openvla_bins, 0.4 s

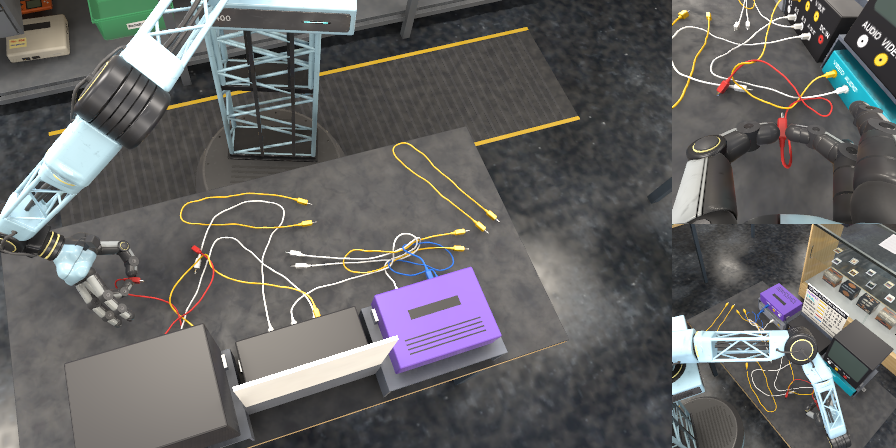R -474 131 1317, 73 44 53, -10 83 -55, 6, tips 0 -17 158, 30 94 177, 0 12 160, -30 95 176. Base. Camera 1374, 6 -41 -91

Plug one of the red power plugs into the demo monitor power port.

139 164 97 123 171 222 0 128 128 128 128 128 128 128 128 128 128 128 128 128 128 128
